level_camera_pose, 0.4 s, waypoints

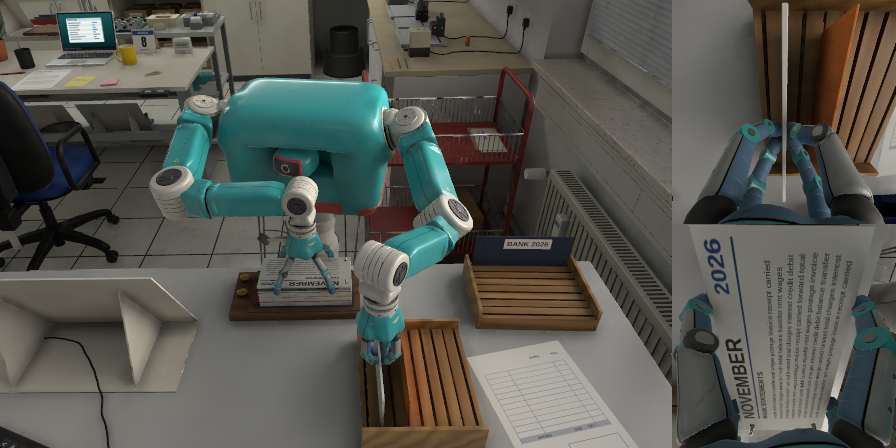R -89 764 886, 0 100 1, 71 0 71, 126, tips 0 -85 115, 83 0 116, 0 83 116, -86 0 114. L 61 731 620, 1 100 0, 70 -1 71, 8, tips 0 11 123, 11 0 123, 0 -10 124, -11 0 123. Base. Camera 1583, -1 57 82, 100 2 0
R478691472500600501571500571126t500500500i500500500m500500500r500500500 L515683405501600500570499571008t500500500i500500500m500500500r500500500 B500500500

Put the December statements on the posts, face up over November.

R478681472500600500570500571126t500490492i512500493m500511493r491500495 L515681405501600500570499571000t500492496i488500494m500513493r512500494
